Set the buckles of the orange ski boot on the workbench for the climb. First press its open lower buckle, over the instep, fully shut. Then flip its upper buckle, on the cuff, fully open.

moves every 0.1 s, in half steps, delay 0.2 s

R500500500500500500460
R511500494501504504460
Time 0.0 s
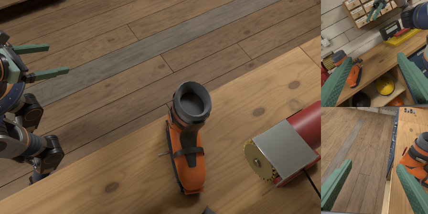C561 R443682381565550557565501424080e384704302 L422689484520507402408536484080e361735533

R526500484502512509460
R544502474504520515460
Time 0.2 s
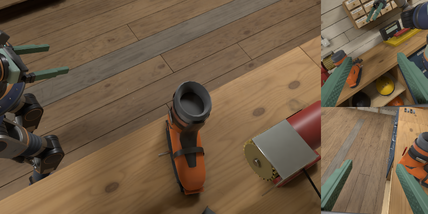C561 R443682381565550557565501424074e384704302 L422689484520507402408536484080e361735533

R563502466507528518460
R576506463507532518460
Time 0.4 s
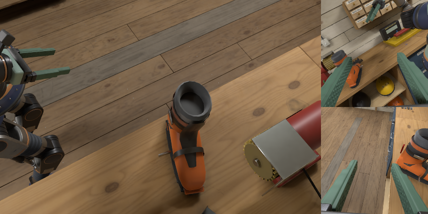C561 R447682379566552554561505421056e383702302 L422689484520507402408536484080e361735533

R583510465507532518460
R591516469510534518467
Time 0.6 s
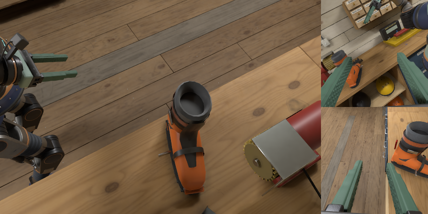C561 R454683375568555548551511415038e383698302 L422689484520507402408536484080e361735533

R596522472508536516500
R597532479507536515500
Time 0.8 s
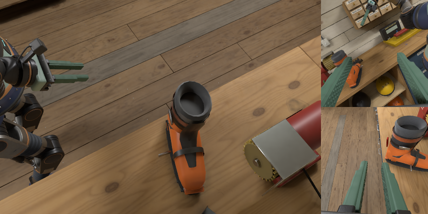C561 R463684372569559542539517410020e384693303 L422689484520507402408536484080e361736533

R598540484509536514500
R593554490510536512500
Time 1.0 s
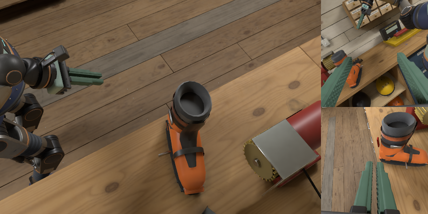C561 R474687369570562534526522406002e388687303 L422689484520507402408536484080e361736533

R582570499509536511500
R572582505508536509500e562482516
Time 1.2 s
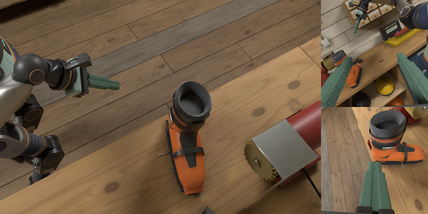C561 R485692367571565527512526404000e393682305 L422689484520507402408536484080e361736533

R563588507509536508500e568496516
R553592508511538507500
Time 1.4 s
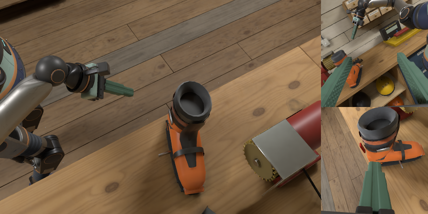C561 R493700367571568519497529404000e399679307 L422689484520507402408536484080e361736533

R546594509509538505500
R535592507509538505500
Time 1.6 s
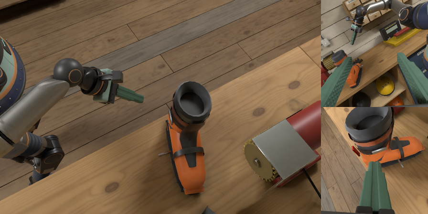C561 R500710367571570512483533407000e407678308 L422689484520507402408536484080e361736533

R525590502509538505500
R517586499508538504500
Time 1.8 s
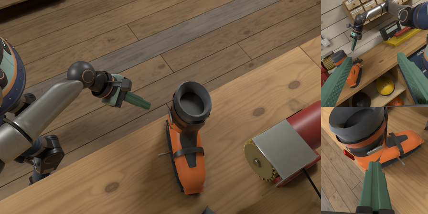C561 R504720368570571504470535411000e415680310 L422689484520507402408536484080e361736533

R510582497508538501500
R502576493507538499500
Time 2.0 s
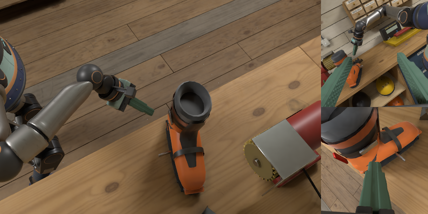C561 R507730368569572496457537418000e422685312 L422689484520507402408536484080e361736533

R494572489507538499500
R491566486509538498500
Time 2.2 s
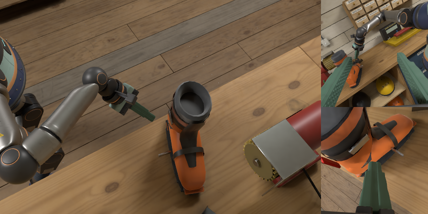C561 R508739368568573489445539426000e428693313 L422689484520507402408536484080e361735533

R490562482507538496500
R497552481505534496500
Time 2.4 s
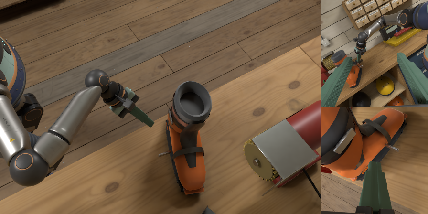C561 R507747366566573481435542436000e432702315 L422689484520507402408536484080e361735533

R507546481505532496500
R516536484505526496500
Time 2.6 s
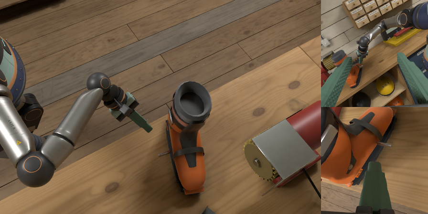C561 R506753364564573474428544447000e434709316 L422689484520507402408536484080e361735533

R518528487503518497500
R515516493500510497500
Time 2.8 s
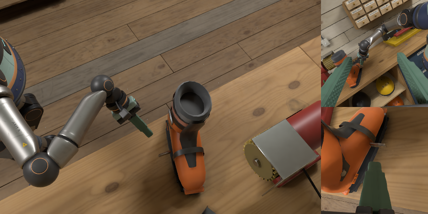C561 R507758362561572468423546456000e435716318 L422689484520507402408536484080e361735533

hold
hold
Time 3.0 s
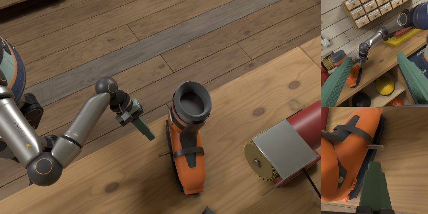C561 R509761361560572465421547461000e436720320 L422689484520507402408536484080e361735533

R503504497
R518526485501502502500
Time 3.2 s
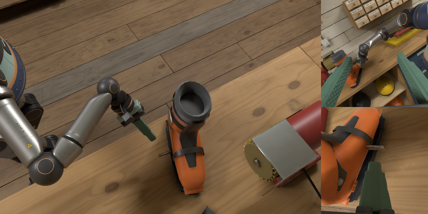C561 R509761361560572464421547462000e437722321 L422689484520507402408536484080e361736533

R534548475
R535544471
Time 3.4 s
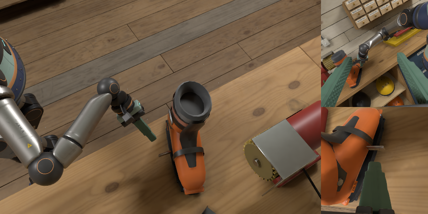C561 R510762360560572464421547462000e437722321 L422689484520507402408536484080e361736533

R526526468
R513512463
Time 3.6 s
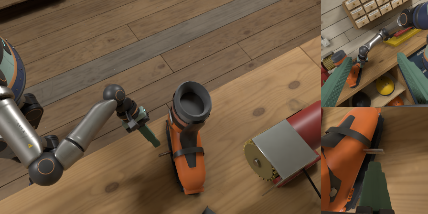C561 R514768357559572464420547463000e436723321 L422689484520507402408536484080e361736533

R507504458
R511500457
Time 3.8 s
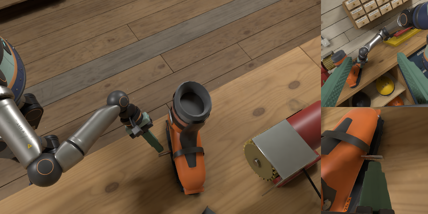C561 R516770354559572464420547463000e436722320 L422689484520507402408536484080e361736533

R519496461
R524492467
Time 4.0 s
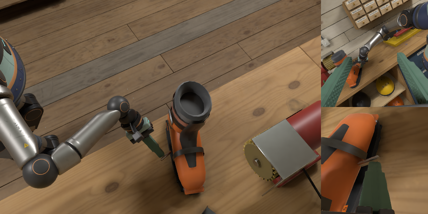C561 R517770349559572465420547462000e434718318 L422689484520507402408536484080e361736533

R528488474
R526486484
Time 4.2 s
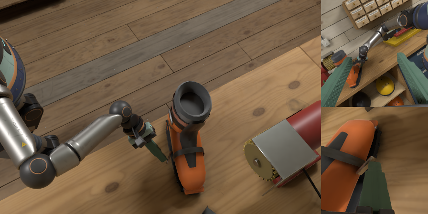C561 R519770345559572464420547462000e434715317 L422689484520507402408536484080e361736533

R520486493
R517492496
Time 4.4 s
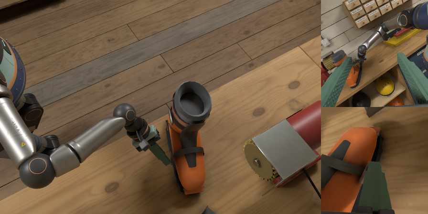C561 R522769343559572464420547463000e434714317 L422689484520507402408536484080e361736533

R510508500
R506522501
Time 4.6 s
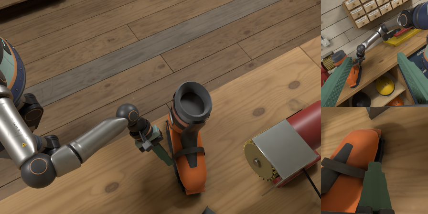C561 R524767342559572464420547463000e434715317 L422689484520507402408536484080e361736533

R506532501
R508540501
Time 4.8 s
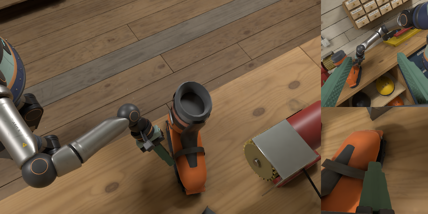C561 R525767342560572464420547463000e435717318 L422689484520507402408536484080e361735533

R508544501
R507540499
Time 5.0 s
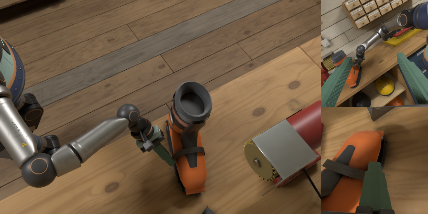C561 R525767342561571464421549462000e435717318 L421689484520507402408536484080e361735533

hold
hold
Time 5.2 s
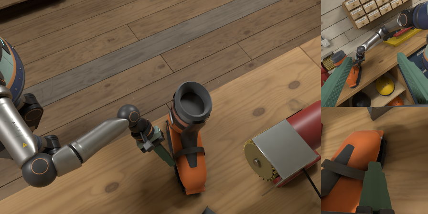C561 R525768342561571463421549463000e435719319 L421689484520507402408536484080e361736533

R504522502
R501506502502500506500
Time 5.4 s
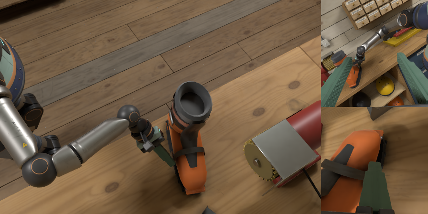C561 R525769342561571463421549463000e435719319 L421689484520507402408536484080e361736533

R496486501506508501500
R488466502506518492500
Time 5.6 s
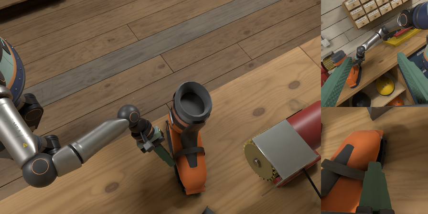C561 R525769342560571464421548463000e435719319 L422689484520507402408536484080e361736533

R481440511508526485500
R475426520510532484500
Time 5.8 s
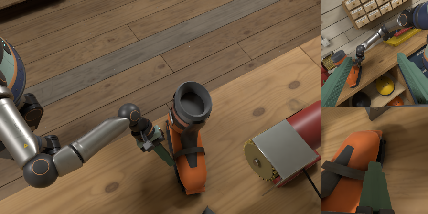C561 R525767342559572463419549467000e435718318 L422689484520507402408536484080e361736533

R478426526510532484500
R481424531510534481500
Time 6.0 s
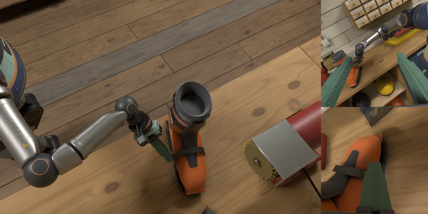C561 R522759343559569459420555477000e435717318 L422689484520507402408536484080e361736533

R486424533509532480500e534524542
R491428533509530480500e540506545
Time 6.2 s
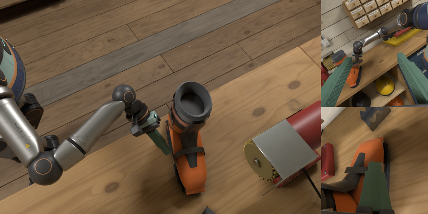C561 R520751347558567454421561489000e437720321 L422689483520507402408536484080e361735533

R497430531508530478500e540492542
R503436529507526481500e539480541
